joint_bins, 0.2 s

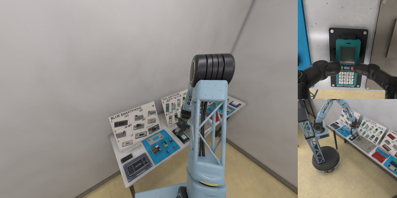R joints 14 30 -9 122 9 28 38, 561 -199 855, 0 0 -100, 37 -93 0, 23, tips 0 -24 157, 30 117 163, 0 22 160, -30 124 157. Torso joints 465. Base. Camera 28 189 1635, 82 -13 -56, -16 -99 0

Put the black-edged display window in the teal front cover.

131 129 128 125 129 128 126 55 128 123 128 128 128 128 128 134 128 128 128 128 128 128 128 128
